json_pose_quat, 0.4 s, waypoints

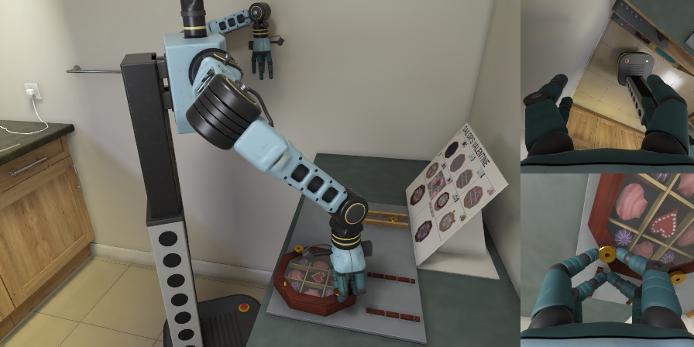R 280 -517 63, 8 -1 -100, 18 98 0, 18, tips 18 -17 131, 19 17 131, -19 5 127, -19 -6 127. L 322 358 376, 0 0 -100, 0 -100 0, 106, tips 19 61 131, 19 -61 131, -19 -61 131, -19 61 131. Base. Camera -32 -1072 662, 20 87 -44, 97 -24 -4
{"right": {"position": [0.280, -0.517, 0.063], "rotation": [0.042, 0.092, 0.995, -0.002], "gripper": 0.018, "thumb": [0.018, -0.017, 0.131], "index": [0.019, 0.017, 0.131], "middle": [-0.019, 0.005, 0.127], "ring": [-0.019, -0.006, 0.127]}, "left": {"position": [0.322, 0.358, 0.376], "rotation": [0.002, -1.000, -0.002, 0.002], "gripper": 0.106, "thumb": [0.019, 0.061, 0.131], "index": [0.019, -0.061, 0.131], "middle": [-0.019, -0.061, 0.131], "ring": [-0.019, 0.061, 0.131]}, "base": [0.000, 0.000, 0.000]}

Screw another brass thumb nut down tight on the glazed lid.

{"right": {"position": [0.269, -0.529, 0.063], "rotation": [0.034, 0.534, 0.844, -0.023], "gripper": 0.003, "thumb": [0.018, -0.001, 0.125], "index": [0.019, -0.006, 0.121], "middle": [-0.019, -0.005, 0.122], "ring": [-0.019, 0.004, 0.122]}, "left": {"rotation": [0.001, -1.000, -0.002, 0.002]}}
